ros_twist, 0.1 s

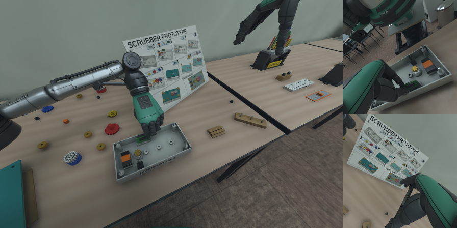R 609 -241 274, 0 0 -100, 82 58 0, 96, tips 15 -12 123, 21 106 124, 4 106 125, -13 107 122, -28 104 102. L 463 80 45, -10 0 -99, 87 49 -9, 0, tips 15 -40 124, 17 -53 126, 6 -44 68, -10 -42 60, -21 -40 54. Base. Head 0 26. Camera 244 0 371, 69 0 -72, 0 -100 0

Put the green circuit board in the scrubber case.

right_twist: {linear: {x: 0.000, y: 0.000, z: 0.000}, angular: {x: 0.00, y: 0.00, z: 0.00}}
right_gripper: {position: 0.096}
right_thumb: {thumb_x: 0.000, thumb_y: 0.000, thumb_z: 0.000}
right_index: {index_x: 0.000, index_y: 0.000, index_z: 0.000}
right_middle: {middle_x: 0.000, middle_y: 0.000, middle_z: 0.000}
right_ring: {ring_x: 0.000, ring_y: 0.000, ring_z: 0.000}
right_little: {little_x: 0.000, little_y: 0.000, little_z: 0.000}
left_twist: {linear: {x: 0.001, y: -0.001, z: -0.015}, angular: {x: 0.00, y: 0.00, z: 0.00}}
left_gripper: {position: 0.000}
left_thumb: {thumb_x: 0.000, thumb_y: 0.000, thumb_z: 0.000}
left_index: {index_x: 0.000, index_y: 0.000, index_z: 0.000}
left_middle: {middle_x: 0.000, middle_y: 0.000, middle_z: 0.000}
left_ring: {ring_x: 0.000, ring_y: 0.000, ring_z: 0.000}
left_little: {little_x: 0.000, little_y: 0.000, little_z: 0.000}
cmd_vel: {linear: {x: 0.000, y: 0.000}, angular: {z: 0.00}}
head: {pan: 0.00, tilt: 0.00}
